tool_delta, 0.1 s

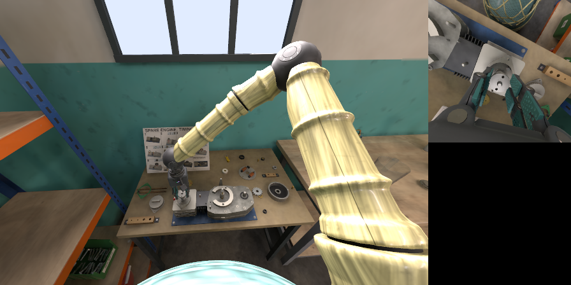R -159 620 404, -1 100 0, -98 -1 -21, 37. Camera 1575, 0 61 79, 100 0 0

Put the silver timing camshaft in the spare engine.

R500500505500500500463
